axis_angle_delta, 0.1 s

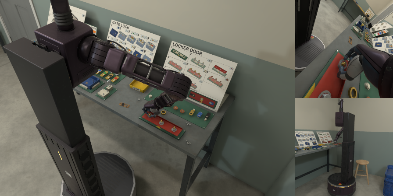R 290 -226 829, 0 0 -100, -1 100 0, 13, tips 14 21 91, 14 56 92, 5 37 56, -8 35 50, -18 34 45. Base. Camera -445 -742 1803, 59 43 -68, 59 -81 0

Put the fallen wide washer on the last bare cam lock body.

position: 0.0 0.0 -0.4; gripper: 0.0; thumb: 0.0 0.3 -0.2; index: 0.1 -0.4 -0.1; middle: 0.0 0.0 0.0; ring: 0.0 0.0 0.0; little: 0.0 0.0 0.0
base: 0.0 0.0 0.0
